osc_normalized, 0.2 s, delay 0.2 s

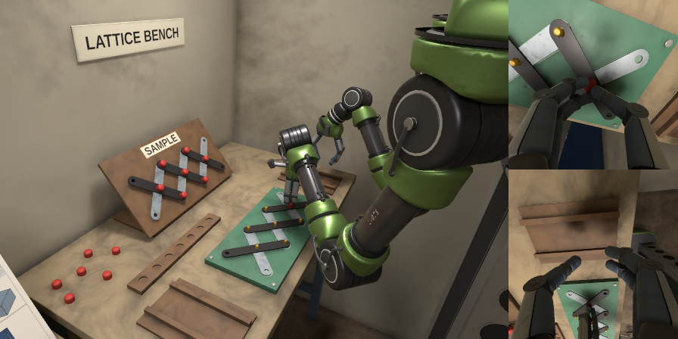R 372 -376 96, -1 0 -100, -100 -1 1, 35, tips 0 -26 145, 12 25 146, -12 26 147. L 402 -154 37, -1 3 -100, 20 -98 -3, 0, tips 0 5 142, 12 -15 147, -12 -5 143. Base. Camera 119 702 613, 39 -79 -47, -88 -46 5

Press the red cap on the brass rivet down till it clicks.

[0.000, 0.000, 0.000, 0.000, 0.000, 0.000, 0.45, 0.000, 0.000, 0.000, 0.000, 0.000, 0.000, 0.000, 0.000, 0.000, 0.002, -0.001, 0.010, 0.000, 0.000, 0.000, 1.00, 0.000, -0.034, -0.019, 0.000, 0.022, -0.011, 0.000, 0.025, -0.010, 0.000, 0.000, 0.000]
